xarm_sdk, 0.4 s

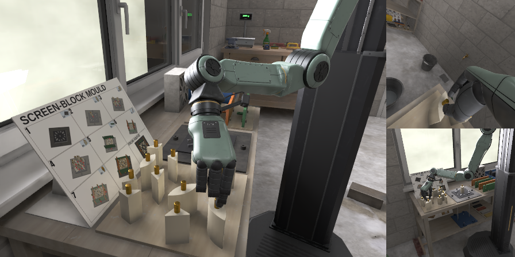R 602 -136 124, 3 2 -100, 79 61 3, 9, tips 19 36 148, 21 77 150, 8 52 89, -13 49 79. Base. Camera 1012 54 466, -78 -48 -40, -53 84 2
arm.set_servo_cartesian([602.1, -135.7, 123.9, 178.0, -0.2, 127.6])
arm.set_gripper_position(69)
arm.move_thumb(19.2, 36.1, 148.4)
arm.move_index(20.8, 76.7, 149.8)
arm.move_middle(8.3, 52.3, 89.2)
arm.move_ring(-13.5, 48.5, 79.4)
base.move(0.0, 0.0, 0.0)

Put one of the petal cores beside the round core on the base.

arm.set_servo_cartesian([602.2, -135.9, 109.7, 177.9, 0.0, 127.6])
arm.set_gripper_position(0)
arm.move_thumb(19.3, 42.9, 148.4)
arm.move_index(21.0, 69.9, 149.9)
arm.move_middle(8.3, 52.5, 88.9)
arm.move_ring(-13.5, 48.5, 79.2)
base.move(0.1, 0.0, 0.0)
